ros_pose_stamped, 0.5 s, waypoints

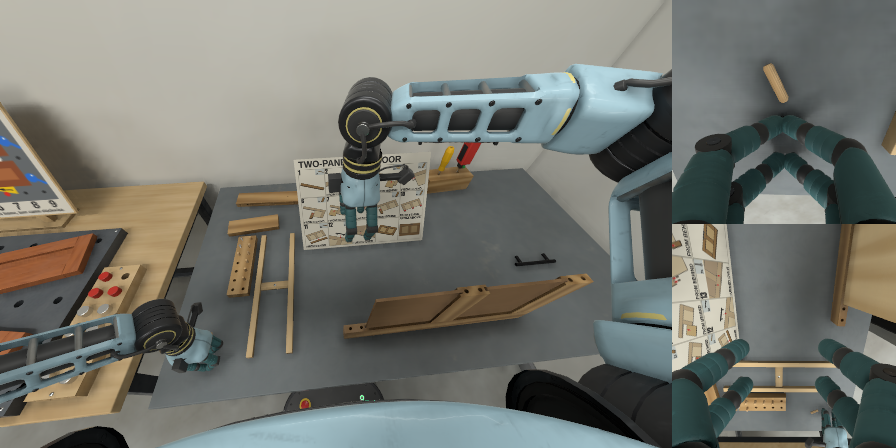R 417 -77 305, 0 0 -100, -100 -1 0, 56, tips 19 -36 131, 19 36 131, -19 36 131, -19 -36 131. L 250 302 16, -10 0 -99, 2 -100 0, 0, tips 19 5 130, 19 -7 130, -19 -5 131, -19 7 131. Base. Camera 129 -6 663, 62 -7 -78, -10 -99 0
right_pose: {position: {x: 0.4169, y: -0.0769, z: 0.3049}, orientation: {x: -0.712, y: 0.702, z: 0.002, w: 0.000}}
right_gripper: {position: 0.0558}
right_thumb: {thumb_x: 0.0186, thumb_y: -0.0361, thumb_z: 0.1313}
right_index: {index_x: 0.0186, index_y: 0.0360, index_z: 0.1308}
right_middle: {middle_x: -0.0186, middle_y: 0.0360, middle_z: 0.1312}
right_ring: {ring_x: -0.0186, ring_y: -0.0362, ring_z: 0.1314}
left_pose: {position: {x: 0.2498, y: 0.3017, z: 0.0161}, orientation: {x: 0.999, y: 0.010, z: -0.051, w: 0.000}}
left_gripper: {position: 0.0000}
left_thumb: {thumb_x: 0.0188, thumb_y: 0.0045, thumb_z: 0.1298}
left_index: {index_x: 0.0186, index_y: -0.0070, index_z: 0.1298}
left_middle: {middle_x: -0.0186, middle_y: -0.0053, middle_z: 0.1310}
left_ring: {ring_x: -0.0186, ring_y: 0.0067, ring_z: 0.1305}
base: {forward: 0.0000, left: 0.0000, turn_left: 0.000}

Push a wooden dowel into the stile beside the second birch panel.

right_pose: {position: {x: 0.4170, y: -0.0778, z: 0.3048}, orientation: {x: -0.712, y: 0.702, z: 0.002, w: 0.000}}
right_gripper: {position: 0.0556}
right_thumb: {thumb_x: 0.0186, thumb_y: -0.0362, thumb_z: 0.1313}
right_index: {index_x: 0.0186, index_y: 0.0356, index_z: 0.1308}
right_middle: {middle_x: -0.0186, middle_y: 0.0360, middle_z: 0.1313}
right_ring: {ring_x: -0.0186, ring_y: -0.0371, ring_z: 0.1314}
left_pose: {position: {x: 0.1985, y: 0.3223, z: 0.0165}, orientation: {x: 0.998, y: 0.020, z: -0.052, w: 0.000}}
left_thumb: {thumb_x: 0.0188, thumb_y: 0.0005, thumb_z: 0.1278}
left_index: {index_x: 0.0186, index_y: 0.0000, index_z: 0.1266}
left_middle: {middle_x: -0.0186, middle_y: 0.0047, middle_z: 0.1260}
left_ring: {ring_x: -0.0186, ring_y: -0.0023, ring_z: 0.1266}
base: {forward: 0.0004, left: 0.0005, turn_left: 0.000}
